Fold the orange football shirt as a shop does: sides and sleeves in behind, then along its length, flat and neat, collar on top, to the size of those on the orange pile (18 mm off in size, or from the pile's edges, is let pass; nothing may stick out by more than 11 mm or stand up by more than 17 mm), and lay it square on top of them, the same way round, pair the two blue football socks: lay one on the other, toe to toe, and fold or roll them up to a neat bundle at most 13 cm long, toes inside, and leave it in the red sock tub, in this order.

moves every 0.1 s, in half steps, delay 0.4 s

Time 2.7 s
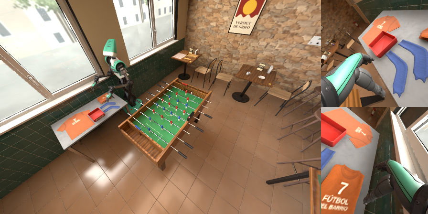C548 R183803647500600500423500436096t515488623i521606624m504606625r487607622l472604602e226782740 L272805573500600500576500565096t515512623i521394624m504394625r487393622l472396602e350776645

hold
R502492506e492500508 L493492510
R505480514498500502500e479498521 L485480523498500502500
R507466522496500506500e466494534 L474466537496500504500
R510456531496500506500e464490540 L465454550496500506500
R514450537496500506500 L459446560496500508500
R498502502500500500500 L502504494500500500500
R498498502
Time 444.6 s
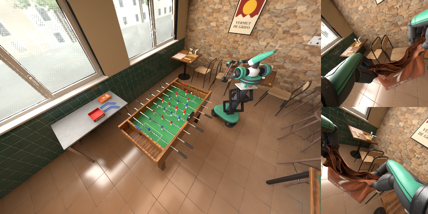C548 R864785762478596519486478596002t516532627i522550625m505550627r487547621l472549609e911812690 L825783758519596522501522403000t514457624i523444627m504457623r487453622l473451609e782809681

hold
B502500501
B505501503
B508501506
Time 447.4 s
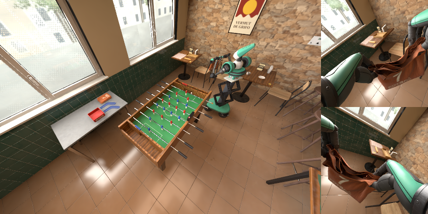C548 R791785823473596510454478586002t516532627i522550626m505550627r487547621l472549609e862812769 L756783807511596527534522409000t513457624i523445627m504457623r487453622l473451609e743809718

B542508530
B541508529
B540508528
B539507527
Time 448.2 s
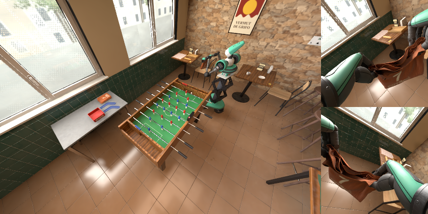C548 R744785844471596505438478575002t516532627i522550626m505550627r487547621l472549609e821812807 L712783822505596529551522417000t513457624i523445627m504456623r487453622l473451609e715809733

B528505520
B526505518
B523504516
B520504514
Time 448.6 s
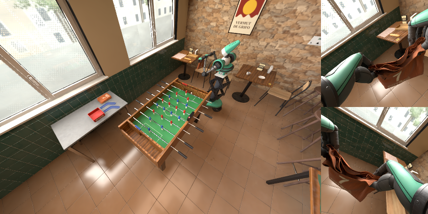C548 R727785849471596503434478571002t516532627i522550626m505550627r487547621l472549609e809812816 L697783825504596529556522420000t513457624i523445627m504456623r487453622l473451609e707809736

B517503512
B514503510
B511502508
B508501506
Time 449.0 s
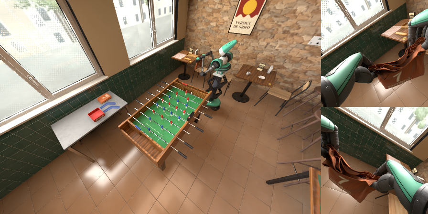C548 R712785853471596501430478567002t516532627i522550626m505550627r487547621l472549609e794812825 L684783827502596529561522424000t513457624i523445627m504456623r487453622l473451609e697809739

B505500504
B503500502
B502500500
B504500501
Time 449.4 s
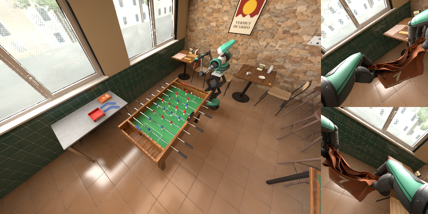C548 R706785854471596500428478566002t516532627i522550626m505550627r487547621l472549609e788812828 L678783827501596529562522425000t513457624i523445627m504456623r487453622l473451609e694809740

B507500502
B510500503
B513500503
B515500504
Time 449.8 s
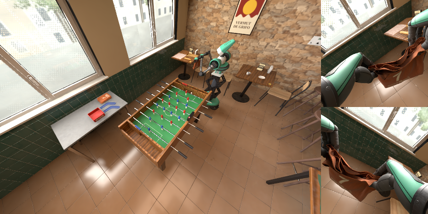C548 R705785855471596500428478565002t516532627i522550626m505550627r487547621l472549609e786812830 L677783828501596529563522425000t513457624i523445627m504456623r487453622l473451609e692809741

B518500505
B521500506
B523500506
B525500507
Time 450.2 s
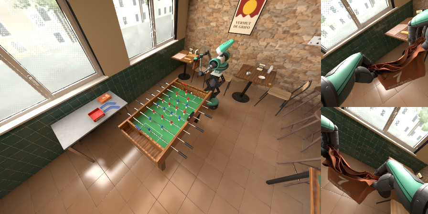C548 R700785858471596500427478565002t516532627i522550626m505550627r487547621l472549609e782812833 L672783831501596529563522426000t513456624i523445627m504456623r487453622l473451609e689809744

B528500508
B531500508
B533500508
B534500509
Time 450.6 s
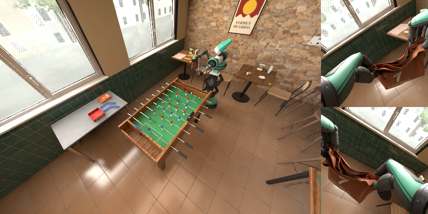C548 R691785863471596500426478563002t516532627i522550626m505550627r487547621l472549609e774812840 L664783836500596529565522427000t513456624i523445627m504456623r487453622l473451609e682809749

B536500510
B538500511
B540500511
B541500511
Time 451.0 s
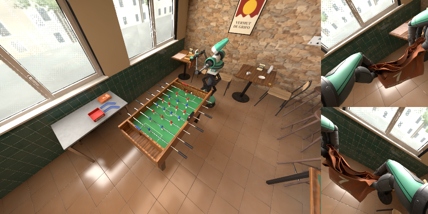C548 R678785871471596499424478561002t516532627i522550626m505550627r487547621l472549609e762812850 L652783843499596529567522429000t513456624i523445627m504456623r487453622l473451609e673809756

B542500511
B543500512
B544500512
B544500512
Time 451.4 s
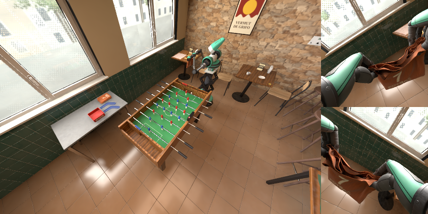C548 R663785880471596498422478559002t516532627i522550626m505550627r487547621l472549609e747812862 L638783851498596529569522431000t513456624i523445627m504456623r487453622l473451609e661809765

B545500512
B545500513
B546500513
B546500512
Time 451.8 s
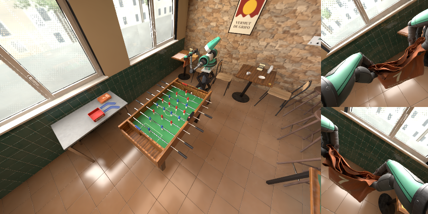C548 R648785888471596497421478556002t516532627i522550626m505550627r487547621l472549609e734812871 L623783858497596529571522433000t513456624i523445627m504456623r487453622l473451609e651809772

B545501512
B544501512
B544500512
B544499512
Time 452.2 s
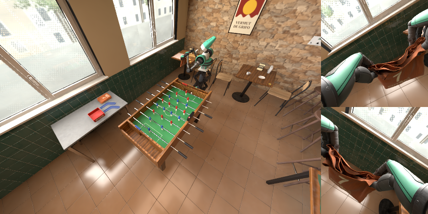C548 R626785898471596496418478553002t516532627i522550626m505550627r487547621l472549609e711812886 L603783867496596529574522436000t513456624i523445627m504456623r487453622l473451609e633809783

B542500512
B541500511
B540500510
B539500510
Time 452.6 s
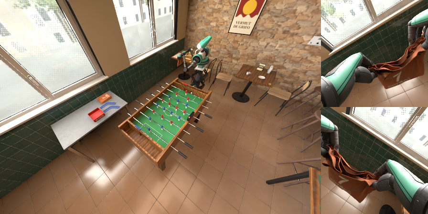C548 R608785906471596495416478550002t516532627i522550626m505550627r487547621l472549609e693812897 L586783874495596529576522439000t513456624i523445627m504456623r487453622l473451609e618809792

B536500510
B534500510
B533500509
B531500509
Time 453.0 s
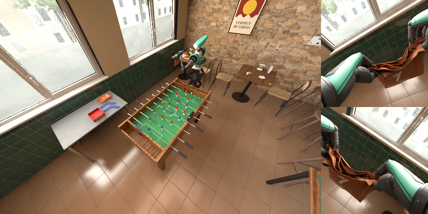C548 R591785913472596494415478547002t516532627i522550626m505550627r487547621l472549609e677812906 L570783880494596529578522441000t513456624i523445627m504456623r487453622l473451609e605809799

B529500508
B526500507
B524500506
B521500506
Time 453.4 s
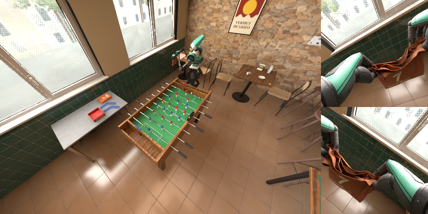C548 R577785918472596493414478545002t516532627i522550626m505550627r487547621l472549609e662812914 L557783885493596529580522444000t513456624i523445627m504456623r487453622l473451609e594809804

B519500505
B516500504
B513500504
B511500503
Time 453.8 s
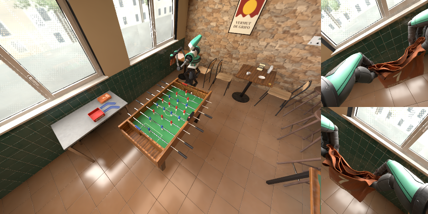C548 R566785921472596492413478543002t516532627i522550626m505550627r487547621l472549609e652812919 L547783888493596528581522445000t513456624i523445627m504456623r487453622l473451609e585809808

B508500502
B505500501
hold
B502500502
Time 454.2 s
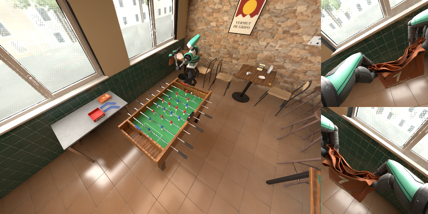C548 R560785923472596492412478542002t516532627i522550626m505550627r487547621l472549609e647812921 L541783889493596528581522446000t513456624i523445627m504456623r487453622l473451609e582809810

B504499504
B508498507
B511498509
B515498512
